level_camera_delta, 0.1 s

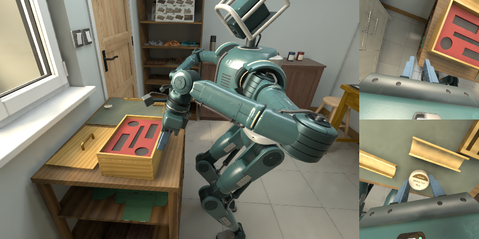R -16 548 1137, 1 100 0, -44 0 90, 49. L -51 362 500, -34 94 -1, -2 1 100, 26. Base. Camera 578, 1 49 87, 100 -1 0

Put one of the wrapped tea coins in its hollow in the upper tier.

R498487498500500500493 B500500500
